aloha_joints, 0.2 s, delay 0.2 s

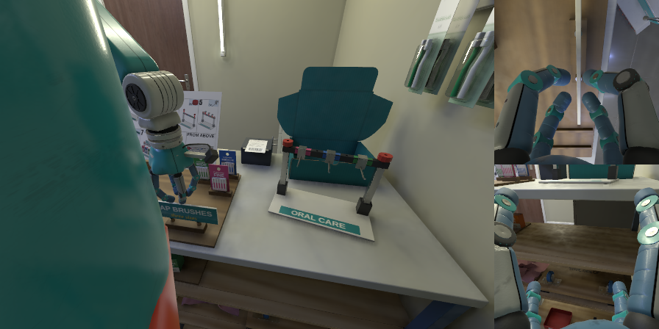R joints -9 -10 9 58 97 -75 2, 301 -62 815, 48 88 5, 62 -30 -73, 126, tips 0 -73 123, 72 0 123, 0 72 123, -72 0 123. L joints 4 103 -54 141 54 -49 150, 171 428 962, 0 1 -100, 2 -100 -1, 22, tips 0 18 123, 17 0 123, 0 -17 123, -18 0 123. Torso joints 608. Base. Head 57 30. Camera 124 76 1227, 47 73 -50, 84 -54 0
[0.066, 1.805, -0.948, 2.463, 0.941, -0.862, 2.618, 0.17, 0.000, 0.018, 0.123, 0.017, 0.000, 0.123, 0.000, -0.017, 0.123, -0.018, 0.000, 0.123, -0.153, -0.172, 0.160, 1.008, 1.694, -1.315, 0.037, 1.00, 0.000, -0.073, 0.123, 0.072, 0.000, 0.123, 0.000, 0.072, 0.123, -0.072, 0.000, 0.123, 0.608, 0.000, 0.000, 0.000, 0.998, 0.527]

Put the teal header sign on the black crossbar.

[0.047, 1.718, -0.967, 2.406, 0.890, -0.877, 2.621, 0.18, 0.000, 0.018, 0.123, 0.018, 0.000, 0.123, 0.000, -0.018, 0.123, -0.018, 0.000, 0.123, -0.153, -0.172, 0.160, 1.008, 1.694, -1.315, 0.037, 1.00, 0.000, -0.073, 0.123, 0.072, 0.000, 0.123, 0.000, 0.072, 0.123, -0.072, 0.000, 0.123, 0.608, 0.000, 0.000, 0.000, 0.996, 0.527]
